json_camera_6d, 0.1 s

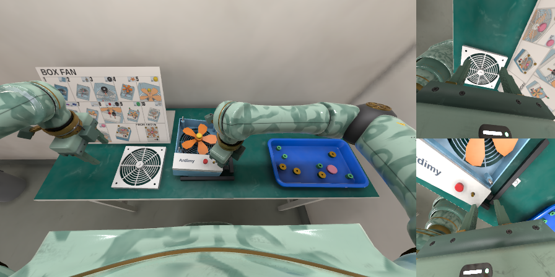R 56 69 496, -1 52 85, 63 -66 41, 37. L -347 39 473, 1 53 85, 0 -85 53, 65. Base. Camera 563, 0 -53 -85
{"right": {"position": [0.056, 0.069, 0.496], "rotation": [-0.775, -0.542, 0.327, 0.633, -0.658, 0.409], "gripper": 0.037}, "left": {"position": [-0.347, 0.039, 0.473], "rotation": [-1.000, 0.007, 0.002, -0.005, -0.845, 0.534], "gripper": 0.065}, "base": [0.000, 0.000, 0.000]}

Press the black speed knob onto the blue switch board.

{"right": {"position": [0.056, 0.067, 0.491], "rotation": [-0.775, -0.536, 0.336, 0.632, -0.656, 0.413], "gripper": 0.037}, "left": {"position": [-0.347, 0.039, 0.473], "rotation": [-1.000, 0.007, 0.002, -0.005, -0.846, 0.534], "gripper": 0.065}, "base": [0.000, 0.000, 0.000]}
